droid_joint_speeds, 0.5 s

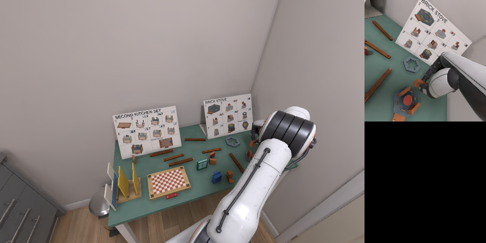R joints 71 40 78 -122 -58 112, 400 -614 131, 0 1 -100, 98 -22 0, 0, tips 21 52 176, 23 79 178, 9 64 89, -14 60 80, -31 60 72. Torso joints 517. Base. Camera 18 114 797, 71 -36 -61, -45 -89 0

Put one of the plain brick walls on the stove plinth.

[0.01, 0.04, -0.01, 0.01, 0.03, -0.03, 1.00, 0.000, 0.000, 0.000, 0.000, 0.000, 0.000, 0.000, 0.000, 0.000, 0.000, 0.000, 0.000, 0.000, 0.000, 0.000, 0.000, 0.000, 0.000, 0.000]
